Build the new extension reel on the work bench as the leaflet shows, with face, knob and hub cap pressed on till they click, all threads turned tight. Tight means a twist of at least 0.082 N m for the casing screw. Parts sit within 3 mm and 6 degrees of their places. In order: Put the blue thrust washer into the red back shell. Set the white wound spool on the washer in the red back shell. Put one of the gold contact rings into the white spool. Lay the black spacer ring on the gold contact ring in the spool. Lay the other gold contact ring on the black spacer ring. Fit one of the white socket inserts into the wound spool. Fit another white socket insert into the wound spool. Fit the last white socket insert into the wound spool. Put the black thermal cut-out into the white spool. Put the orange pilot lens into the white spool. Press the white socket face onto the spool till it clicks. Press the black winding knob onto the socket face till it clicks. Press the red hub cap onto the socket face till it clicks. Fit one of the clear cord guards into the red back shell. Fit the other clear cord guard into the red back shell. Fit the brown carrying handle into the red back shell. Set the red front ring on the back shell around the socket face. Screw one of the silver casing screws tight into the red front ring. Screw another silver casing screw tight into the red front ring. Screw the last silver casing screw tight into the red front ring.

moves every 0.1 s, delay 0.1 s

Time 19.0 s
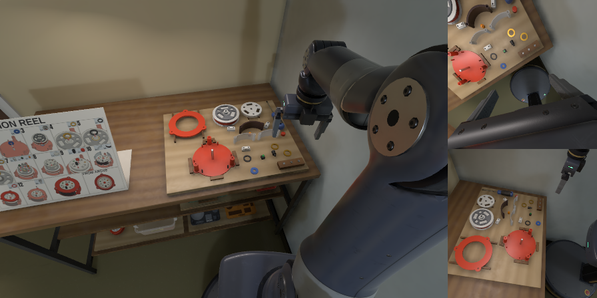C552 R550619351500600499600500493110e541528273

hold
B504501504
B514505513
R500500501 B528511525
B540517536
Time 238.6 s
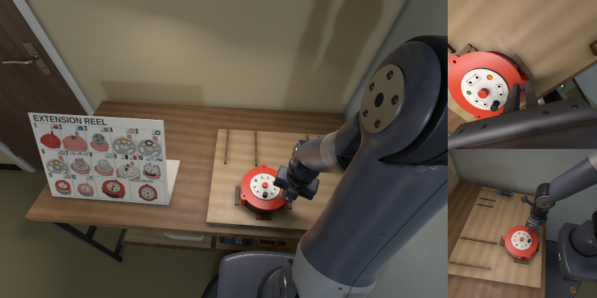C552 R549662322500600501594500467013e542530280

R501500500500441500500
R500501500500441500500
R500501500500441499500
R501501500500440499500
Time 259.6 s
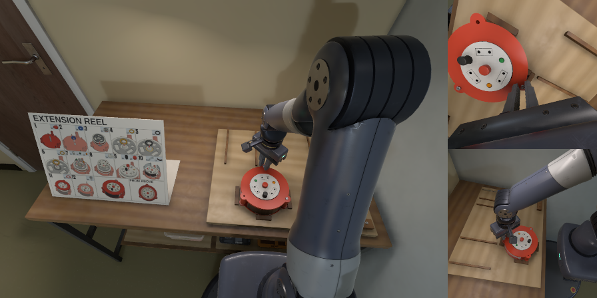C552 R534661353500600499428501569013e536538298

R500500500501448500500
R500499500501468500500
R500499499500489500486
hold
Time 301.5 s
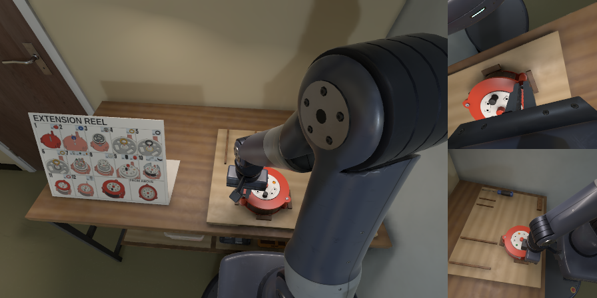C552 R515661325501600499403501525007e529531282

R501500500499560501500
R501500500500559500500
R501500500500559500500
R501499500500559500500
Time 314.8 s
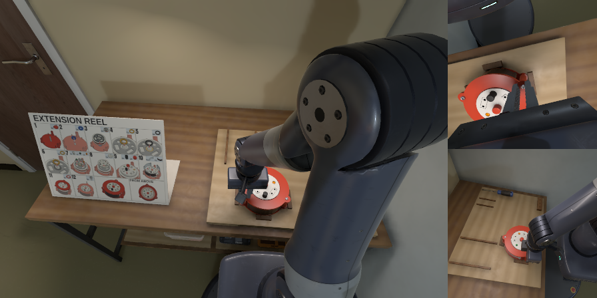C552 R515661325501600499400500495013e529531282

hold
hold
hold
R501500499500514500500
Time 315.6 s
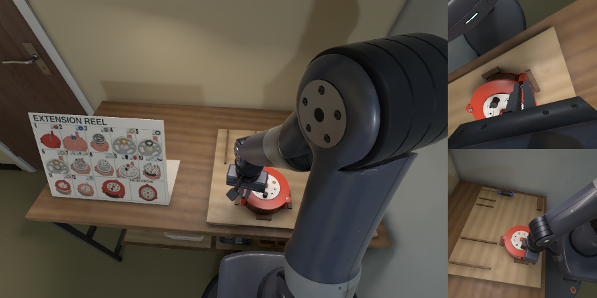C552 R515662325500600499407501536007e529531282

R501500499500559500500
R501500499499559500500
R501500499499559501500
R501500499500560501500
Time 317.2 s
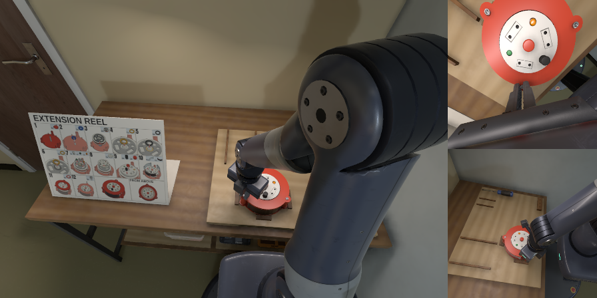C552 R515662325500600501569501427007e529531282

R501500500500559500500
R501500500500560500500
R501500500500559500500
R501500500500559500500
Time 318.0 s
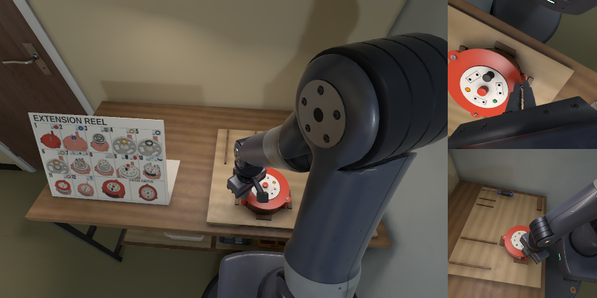C552 R515662325501600500418501443007e529531282

hold
R501500500500499500510
R501500500500499500507
hold
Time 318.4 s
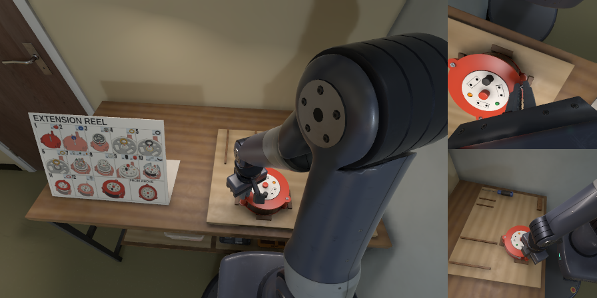C552 R515662325501600500415501447008e529531282

hold
R500499499500496500500
R500499499500477500500
R501500500500456500500
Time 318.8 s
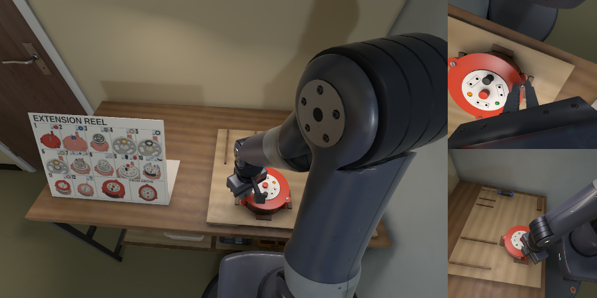C552 R515662325501600500416501445014e529531282

R501500500500446500500
R501500500501445500500
R500499500501446500500
R500499500500445500500
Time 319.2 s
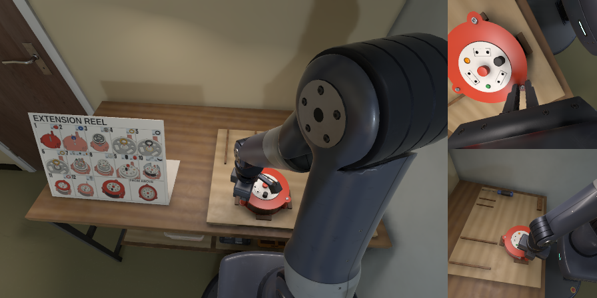C552 R515662325501600501475501403014e529531282

R500500500500444500500
R501500499500444500500
R501500499500445500500
R501500500501446500500
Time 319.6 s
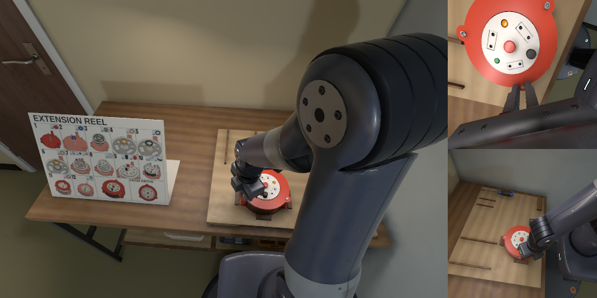C552 R515662325500600501555501417014e529531282

R500500500501445500500
R500499499500445500500
R501499499500444499500
R501500500501445500500
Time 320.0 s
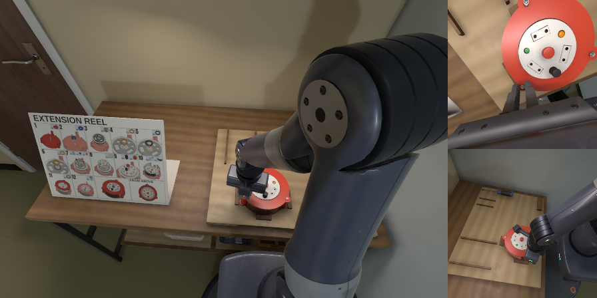C552 R515662325499600500599501484014e529531282

R500500500500445500500
R501500499500444499500
R501500499501444500500
R501500500500445500500
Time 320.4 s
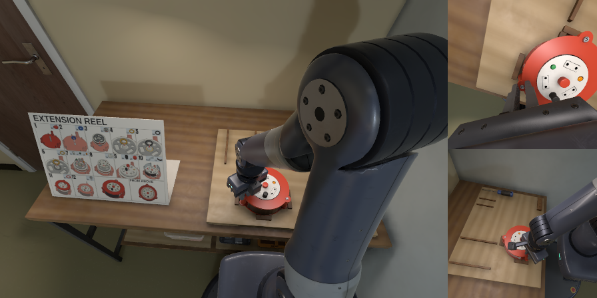C552 R515662325499600500578501562014e529531282

R501500500500445500500
R500500500501445500500
R500500499501446500500
R501500499500445499500
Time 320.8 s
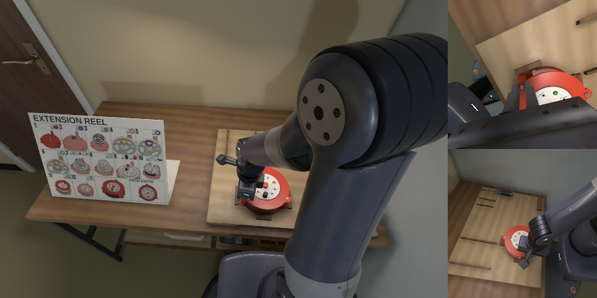C552 R515662325499600499506501600014e529531283

R501500500500444499500
R501499500500445500500
R501500499500445500500
R501500500501445500500
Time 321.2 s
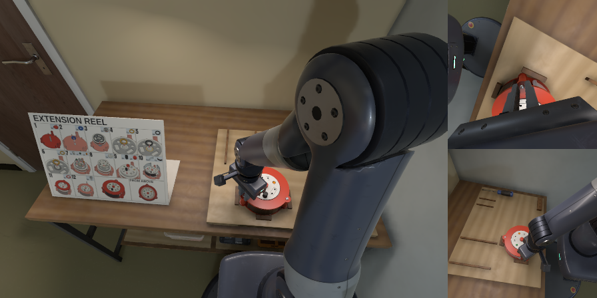C552 R515662325500600498430501572014e529532283

R500500500501445500500
R500500499500449500500
R500500499500468500500
R501500500500488500486
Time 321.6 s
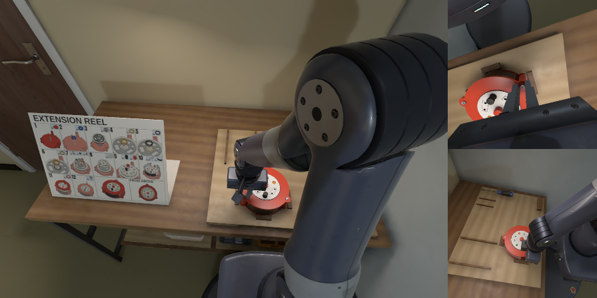C552 R515662325501600499400501499014e529531283

hold
hold
hold
R501500500500505500500
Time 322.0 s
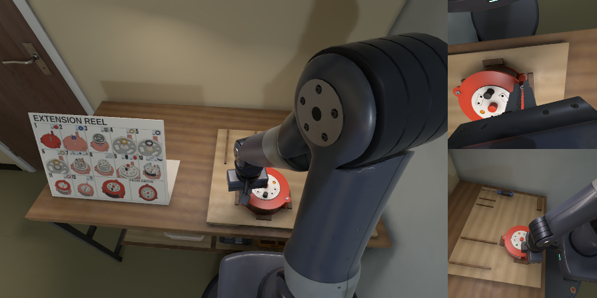C552 R515662325501600499401501489008e529531283

R501500500500525500500
R501500499500547501500
R501500499500557501500
R501500499499559500500
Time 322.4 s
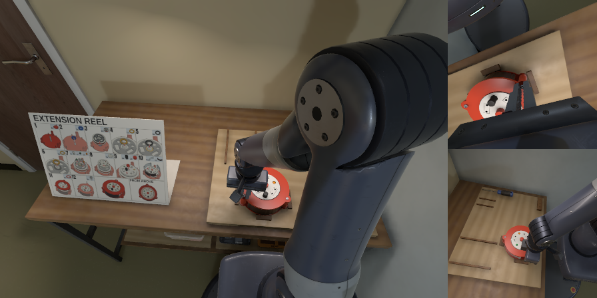C552 R515662325500600499403500525008e529531283

R500500500499560500500
R500500500499560501500
R500500500499559501500
R501500499499560501500
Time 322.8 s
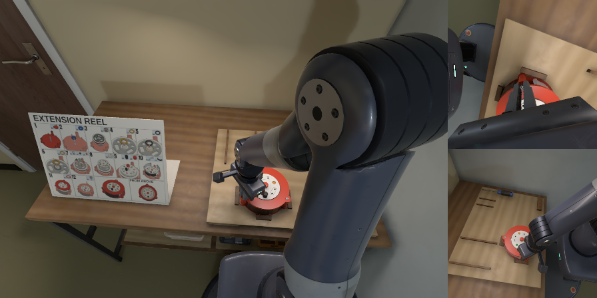C552 R515662325500600499459501591008e529531283

R501500500499560501500
R500500500499560501500
R500500500499559501500
R501500500500559500500
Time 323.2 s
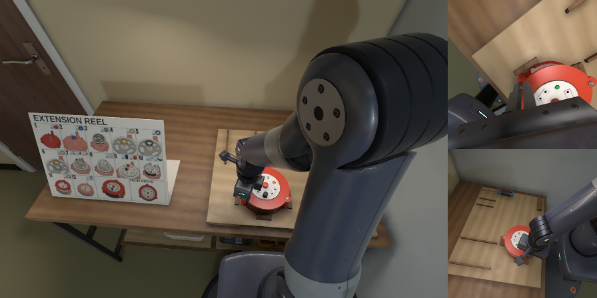C552 R515662325499600499546501589008e529531283

R501500499500560500500
R501500500500560501500
R501500500499560501500
R501500500499560500500
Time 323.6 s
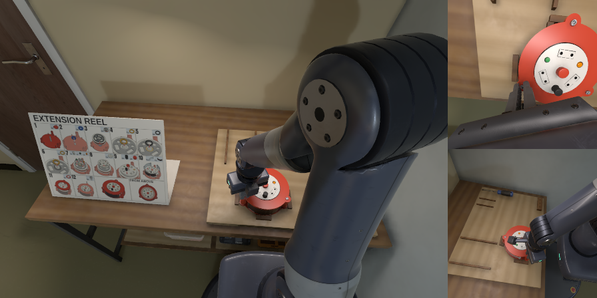C552 R515662325499600501598501520008e529531282

R501500500500559500500
R501500499500559500500
R500500499500560501500
R500500500500560501500
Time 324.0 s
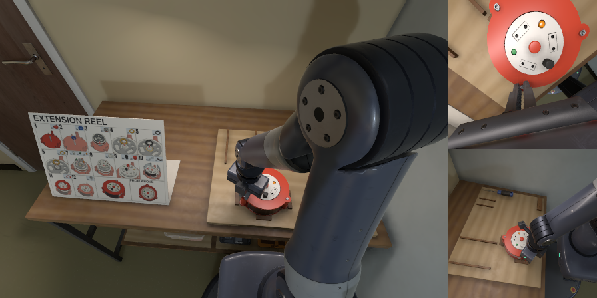C552 R515662325500600501577500436008e529531282

R501500500500560500500
R501500500500560500500
R500500500500560500500
R500500500500560501500
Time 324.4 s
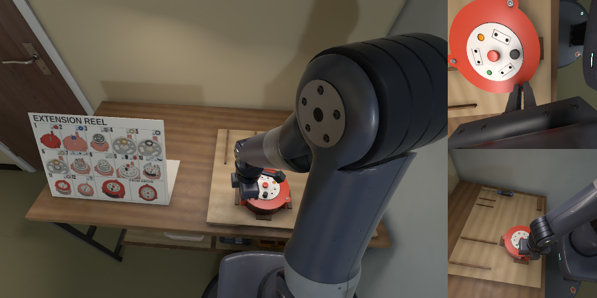C552 R515662325501600501498501400008e529531282

R500500500500559501500
R501500500500555500500
R501500499500535500500
R501500500500513500500
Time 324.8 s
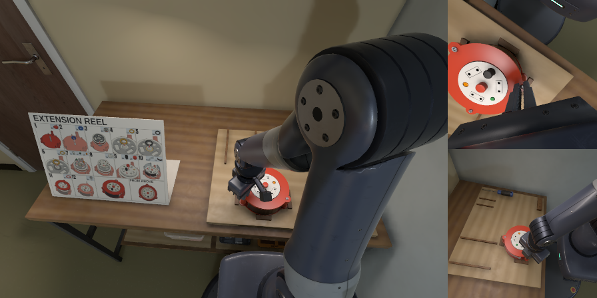C552 R515662325501600500422500437008e529531283

hold
hold
R501500500500500500510
R501500500500500500506
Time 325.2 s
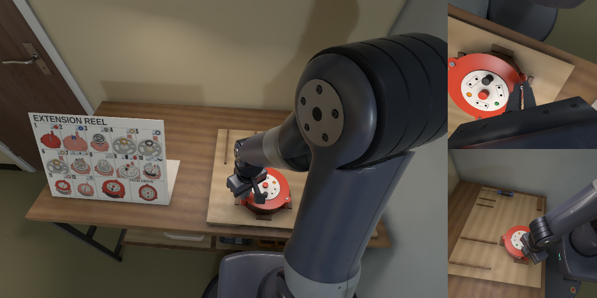C552 R515662325501600500416500446007e529531283

hold
hold
R500494499
R501484499
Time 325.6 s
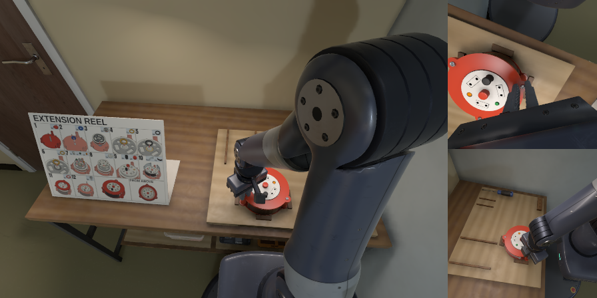C552 R515662325501600500416500446013e529531283

R505473501500500500540
R511463503500500500540
R516458505500500500540
R518460505500500501540
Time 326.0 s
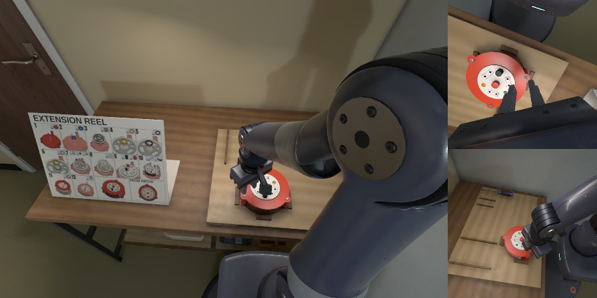C552 R518649326501600500416501446032e533528273

R516468505500500501540
R512477504500500500540
R508486502500500499540
R504492501500500500540
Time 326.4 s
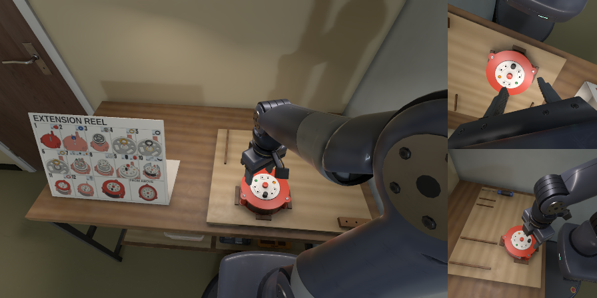C552 R524636328500600500416500446068e537527262

R502496500500500500537
hold
R501500500
hold
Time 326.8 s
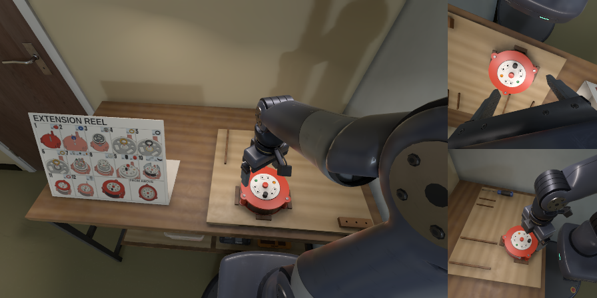C552 R525635328500600500416500446104e537526260

hold
hold
hold
hold
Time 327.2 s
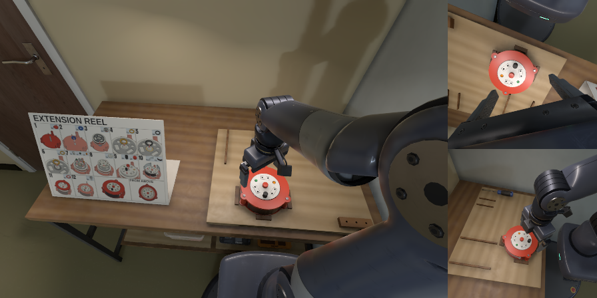C552 R525635328500600500416500446110e537526261

hold
hold
R500500500
hold
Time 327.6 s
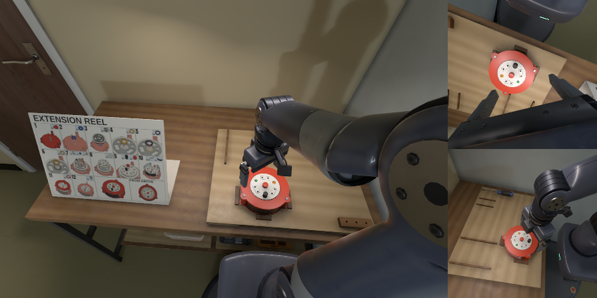C552 R525635328500600500416500446110e537526261

R500500500
hold
hold
hold
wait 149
done
